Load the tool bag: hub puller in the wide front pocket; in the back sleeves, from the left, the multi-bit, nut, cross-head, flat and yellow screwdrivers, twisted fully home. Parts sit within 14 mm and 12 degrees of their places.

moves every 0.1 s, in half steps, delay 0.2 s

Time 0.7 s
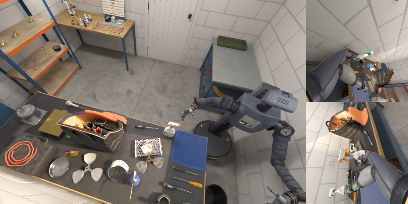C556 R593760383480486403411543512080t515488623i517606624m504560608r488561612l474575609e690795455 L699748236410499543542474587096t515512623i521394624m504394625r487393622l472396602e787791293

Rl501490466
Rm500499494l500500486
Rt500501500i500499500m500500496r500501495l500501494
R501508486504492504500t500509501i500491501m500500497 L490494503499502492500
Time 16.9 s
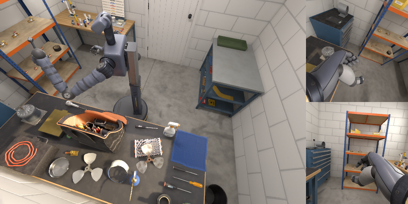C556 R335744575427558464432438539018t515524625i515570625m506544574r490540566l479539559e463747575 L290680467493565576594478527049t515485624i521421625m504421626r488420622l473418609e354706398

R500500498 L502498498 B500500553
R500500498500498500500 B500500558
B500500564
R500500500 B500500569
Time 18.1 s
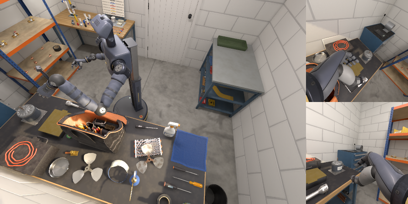C556 R309744502461558428422438492018t515524625i515570625m506544574r490540566l479539559e412747576 L334680387450565558560478577049t515485624i521421625m504421626r488420622l473418609e429706368

B500501580
B500501578
B500501574
B499501571
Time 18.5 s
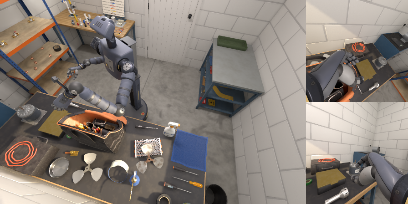C556 R312744470480558421426438473018t515524625i515570625m506544574r490540566l479539559e393747567 L365680365437565544540478589049t515485624i521421625m504421626r488420622l473418609e460706370

B499501566
B500501562
L498498502 B500501556
R498500502 B499501549
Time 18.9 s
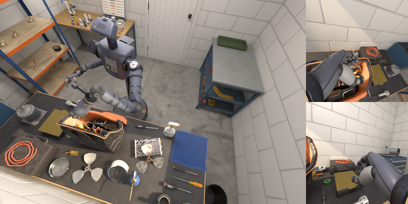C556 R320744444497558419433438458018t515524625i515570625m506544574r490540566l479539559e380747557 L394680353430565529520478596049t515485624i521421625m504421626r488420622l473418609e486706377

B499501542
B500501536
B500501529
B499501522
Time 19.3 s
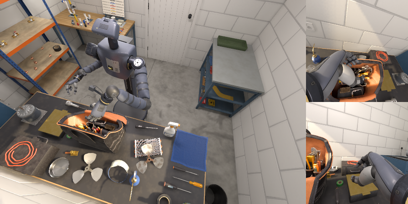C556 R329744428509558419440438449018t515524625i515570625m506544574r490540566l479539559e372747549 L415680349426565519506478597049t515485624i521421625m504421626r488420622l473418609e501706385

L498502500 B499501514
R498500504500502500500 L496500502500502500500 B500501507
hold
hold
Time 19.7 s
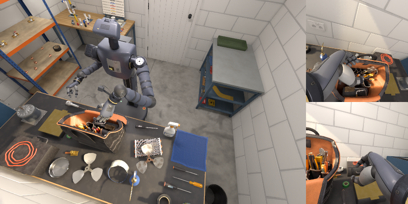C556 R333744422514558420443438446018t515524625i515570625m506544574r490540566l479539559e370747546 L424680348425565515500478598049t515485624i521421625m504421626r488420622l473418609e507706388

hold
hold
hold
R488514505514494501500 B500500500
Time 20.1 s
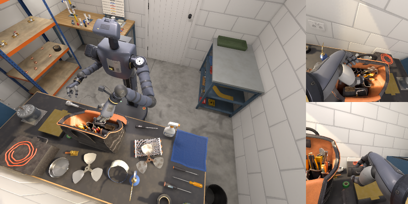C556 R333744422513558420443438446018t515524625i515570625m506544574r490540566l479539559e370747546 L423680348425565515501478598049t515485624i521421625m504421626r488420622l473418609e506706388

R473534510532486503500
R459556510546484504500
R453572508554486503500
R455564508560488505500
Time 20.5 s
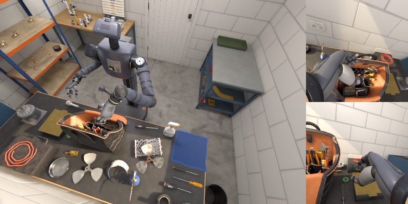C556 R330749424517570431448447433018t515524625i515570625m506544574r490540566l479539559e359744546 L424680348425564515501478598049t515485624i521421625m504421626r488420622l473418609e506706388

R461550507561486511500
R469560505557484515500
R476580504551484514500
R486600503537488511500
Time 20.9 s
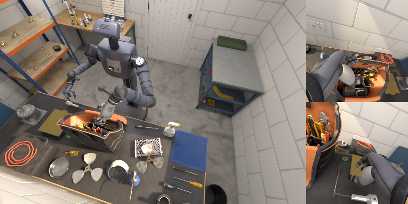C556 R320764427518594469458479412018t515524625i515570625m506544574r490540566l479539559e337740538 L423680348425565515501478598049t515485624i521421625m504421626r488420622l473418609e506706388

R494610501523492508500
R502596500512496505500
R504572498504498502500
R504538500
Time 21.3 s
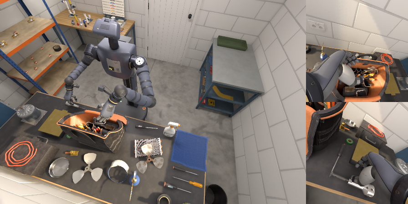C556 R317786428512599495466500406018t515524625i515570625m506544574r490540566l479539559e333741532 L423680348425565515501478598049t515485624i521421625m504421626r488420622l473418609e506706388

R502512500
hold
hold
hold
